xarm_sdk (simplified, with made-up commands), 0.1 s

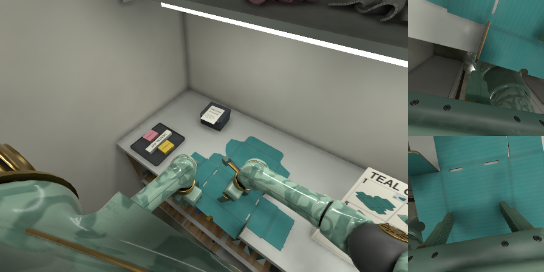R 391 108 876, 2 33 -94, 99 -10 -1, 88. L 263 217 893, -7 -1 -100, -9 -100 1, 0. Base. Camera 89 39 1550, 56 32 -76, 50 -87 0
right.set_servo_cartesian([391.1, 108.0, 876.1, -179.4, -19.2, 84.0])
right.set_gripper_position(676)
left.set_servo_cartesian([263.0, 216.9, 892.7, 179.3, 4.2, -5.3])
left.set_gripper_position(0)
base.move(0.0, 0.0, 0.0)

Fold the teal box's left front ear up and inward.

right.set_servo_cartesian([394.9, 109.2, 870.8, -179.8, -19.5, 80.6])
left.set_servo_cartesian([274.8, 224.7, 889.3, 179.6, 3.8, -8.8])
base.move(-0.1, -0.1, 0.0)
